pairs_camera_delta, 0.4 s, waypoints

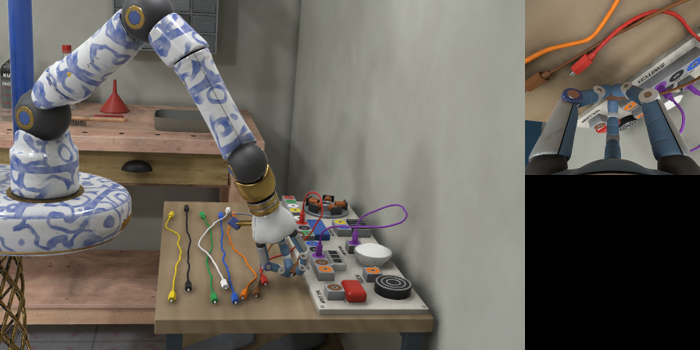R 57 188 1298, 34 84 43, 79 -50 35, 7, tips 0 -10 144, 7 1 143, -15 9 147. Base. Camera 562, 6 -96 -27

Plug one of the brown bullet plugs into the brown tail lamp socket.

position x=-10 y=+12 z=-16 rotation rx=-7.2 ry=-16.1 rz=+5.2 grip=-7 thumb thumb_x=+0 thumb_y=+6 thumb_z=-3 index index_x=-8 index_y=+1 index_z=-4 middle middle_x=+14 middle_y=-11 middle_z=-8 | base forward=+0 left=+0 turn_left=+0.0
